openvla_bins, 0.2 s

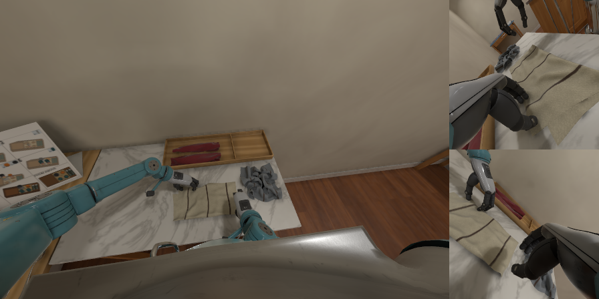R 53 223 591, -2 46 89, -11 -88 45, 36, tips 15 22 124, 21 72 125, 4 72 125. L -179 188 721, 1 61 80, -99 10 -6, 41, tips 15 -19 124, 21 -75 125, 4 -75 125. Base. Camera 1543, 0 -61 -79

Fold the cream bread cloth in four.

128 128 128 128 128 128 95 128 128 128 128 128 128 128 128 128 128 129 129 128 127 129 109 128 128 128 128 128 128 128 128 128 128 128 128
